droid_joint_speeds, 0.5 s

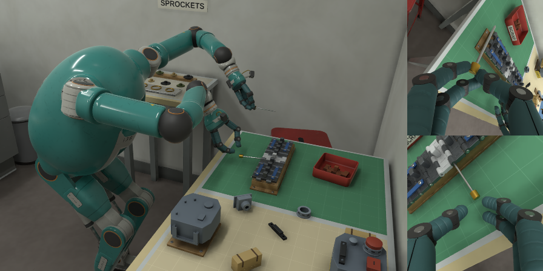R joints 114 39 -75 116 -129 100 50, 526 -2 52, 61 -6 -79, -53 -77 -35, 19, tips 0 -19 145, 12 17 146, -12 18 146. L joints 87 98 -50 130 -106 48 14, 545 220 122, 61 -35 -71, 36 -67 65, 0, tips 0 8 145, 12 -13 146, -12 2 144. Torso joints 336. Base. Camera 740 -1138 675, -24 86 -45, 96 29 2

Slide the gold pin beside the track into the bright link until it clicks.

[-0.07, 0.00, -0.11, -0.05, -0.22, -0.10, -0.01, 0.85, 0.000, 0.000, 0.002, 0.000, 0.003, 0.000, 0.000, 0.000, 0.002, 0.00, 0.00, 0.00, 0.00, 0.00, 0.00, 0.00, 1.00, 0.000, 0.000, 0.000, 0.000, 0.000, 0.000, 0.000, 0.000, 0.000, 0.000, 0.000, 0.000, 0.000]
